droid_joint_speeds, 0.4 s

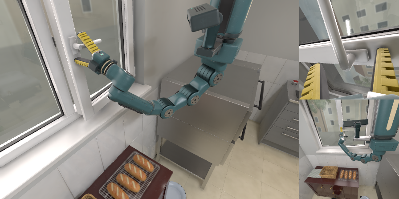R joints 29 48 15 68 -86 -45 -34, 450 -442 1767, 15 -89 42, 6 -42 -91, 92. Torso joints 649. Base. Camera 818 145 1972, -68 -44 -58, -56 83 4

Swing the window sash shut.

[0.16, 0.35, -0.21, -0.43, -0.27, 0.02, 0.38, 0.00, 0.000, 0.000, 0.000, 0.000]
